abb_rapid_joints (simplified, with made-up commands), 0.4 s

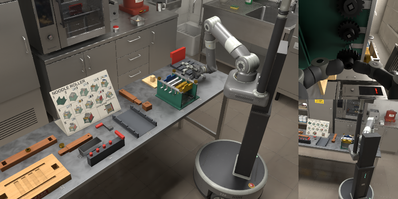R joints 33 63 -13 119 44 127 134, 506 -69 959, 61 79 0, 0 0 100, 13, tips 0 -19 157, 30 94 177, 0 17 160, -30 94 177. Torso joints 816. Base. Camera 1 1775 2115, 32 -74 -59, -92 -40 1
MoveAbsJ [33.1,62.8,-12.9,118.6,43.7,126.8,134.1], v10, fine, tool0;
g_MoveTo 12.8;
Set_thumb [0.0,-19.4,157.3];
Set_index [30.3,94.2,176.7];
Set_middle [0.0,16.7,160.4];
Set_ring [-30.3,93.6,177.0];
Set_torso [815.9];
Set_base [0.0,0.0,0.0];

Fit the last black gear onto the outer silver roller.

MoveAbsJ [31.5,62.6,-13.0,119.2,45.2,126.6,134.7], v30, fine, tool0;
g_MoveTo 0.0;
Set_thumb [0.0,-13.0,154.1];
Set_middle [0.0,6.1,155.2];
Set_ring [-30.3,92.9,176.9];
